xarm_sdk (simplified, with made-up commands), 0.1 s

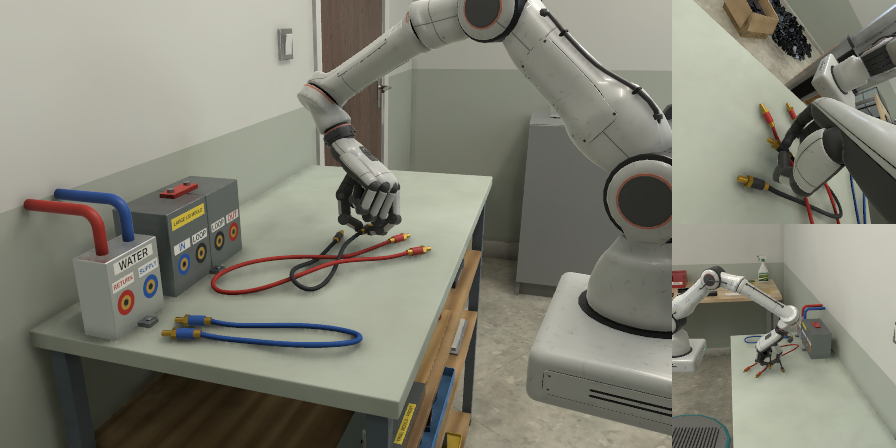R 576 -143 28, 12 20 -97, -99 -1 -12, 0, tips 24 52 154, 26 81 156, 9 63 88, -14 59 78, -31 59 71. Base. Camera 82 892 442, 45 -83 -32, -88 -47 -2
arm.set_servo_cartesian([576.4, -142.8, 28.3, -172.8, 11.3, -87.8])
arm.set_gripper_position(0)
arm.move_thumb(23.5, 52.0, 153.8)
arm.move_index(25.8, 81.2, 156.1)
arm.move_middle(9.0, 63.1, 87.9)
arm.move_ring(-14.2, 59.2, 78.3)
arm.move_little(-31.3, 59.1, 71.0)
base.move(0.0, 0.0, 0.0)

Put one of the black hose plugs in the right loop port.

arm.set_servo_cartesian([566.7, -123.1, 28.7, -173.1, 11.8, -97.2])
arm.move_thumb(29.6, 74.0, 142.3)
arm.move_index(30.2, 60.2, 143.1)
arm.move_middle(8.9, 63.9, 87.4)
arm.move_ring(-14.3, 60.9, 78.1)
arm.move_little(-31.2, 60.3, 71.2)
